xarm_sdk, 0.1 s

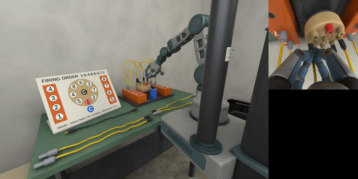R 660 -14 170, 61 26 -75, 39 73 57, 0, tips 0 -6 158, 12 0 161, 0 12 159, -13 0 159. Base. Camera -284 476 355, 90 -33 -27, -36 -93 -5
arm.set_servo_cartesian([660.4, -13.6, 170.2, 142.8, 20.3, 137.2])
arm.set_gripper_position(0)
arm.move_thumb(0.0, -5.7, 158.4)
arm.move_index(11.5, 0.0, 160.5)
arm.move_middle(0.0, 12.4, 158.7)
arm.move_ring(-13.2, 0.0, 158.8)
base.move(0.0, 0.0, 0.0)

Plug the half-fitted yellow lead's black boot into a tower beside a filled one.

arm.set_servo_cartesian([660.5, -13.6, 170.2, 142.8, 20.3, 137.2])
arm.set_gripper_position(29)
arm.move_thumb(0.0, -16.7, 157.4)
arm.move_index(15.5, 0.0, 156.5)
arm.move_middle(0.0, 16.3, 156.7)
arm.move_ring(-17.2, 0.0, 156.8)
